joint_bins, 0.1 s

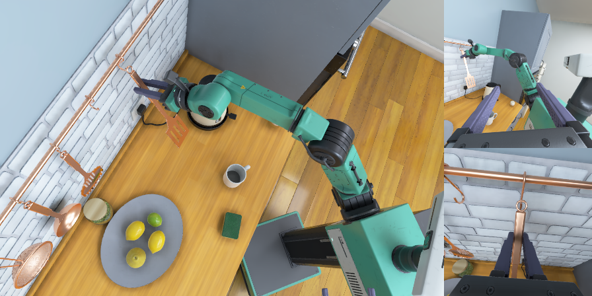R joints 154 25 138 63 7 22 -8, 564 -634 1432, 61 -61 -50, -71 -71 0, 18. L joints 66 32 -24 106 -46 73 -9, 284 -7 1542, -32 -95 -7, -90 27 35, 80. Torso joints 945. Camera 612 -203 2244, -23 -24 -94, -94 32 15

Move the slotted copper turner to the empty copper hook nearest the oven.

125 130 129 124 129 129 128 0 128 128 128 128 128 128 128 255 128
